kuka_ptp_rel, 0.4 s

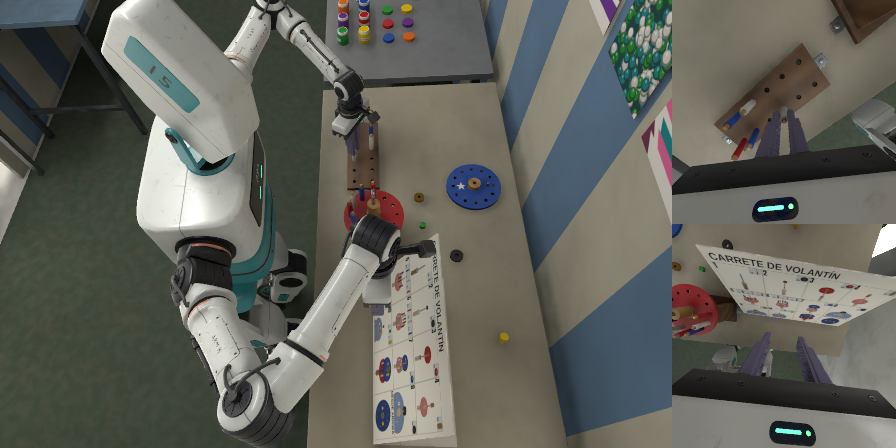R joints 134 55 -112 114 -62 94 60, 379 -249 315, 0 0 -100, -8 -100 0, 48. L joints 103 73 -122 123 82 -71 15, 351 327 69, 0 0 -100, -57 -82 0, 14. Torso joints 370. Base. Camera 358 -588 1226, -5 49 -87, 100 -4 -8

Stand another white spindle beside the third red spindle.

L: PTP_REL {A1 0.62, A2 0.22, A3 0.56, A4 0.32, A5 0.66, A6 -0.94, A7 -0.10}
L: GRIP(7.8)
